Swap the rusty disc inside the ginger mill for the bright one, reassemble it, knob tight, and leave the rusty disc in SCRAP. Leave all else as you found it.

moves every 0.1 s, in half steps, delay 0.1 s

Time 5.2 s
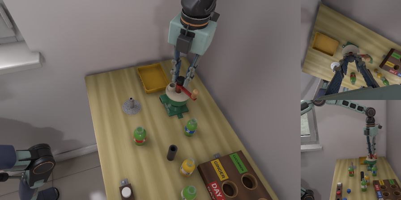C552 R527607354500600500591500458024e451509320

R501500498499394502500
R501500498499392502500
R501500498497394501500
R501502498497392501500e513506478
R503502499497394501500
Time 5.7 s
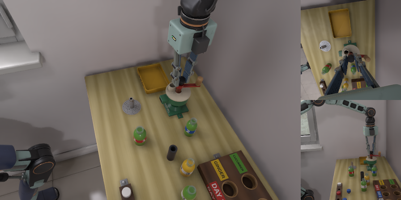C552 R527606354500600500584500554024e453508315

R503502499499394502500
R503502499497392501500
R503502499497392501500
R503502499497392501500
R503502499497394501500
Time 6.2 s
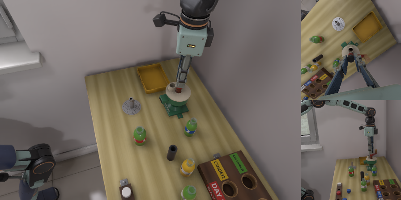C552 R527606354500600501501499600024e456509309

R503502499496394500500
R503502499497392498500
R503502499498392499500
R503502499497394498500
R502502501497394498500e508512486
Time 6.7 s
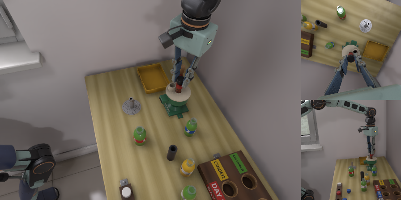C552 R527606354499600501422499563024e458511305

R502502501497392498500
R502502501498392499500
R502502501498392499500
R502502501499392497500
R500502500501392498500
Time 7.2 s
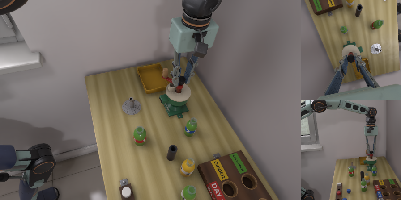C552 R527606354499600500409499459024e460515302

R500502500500394500500
R500502500500394500500
R500502500500394500500e509512480
R500502500500394500500
R501504498500396500500
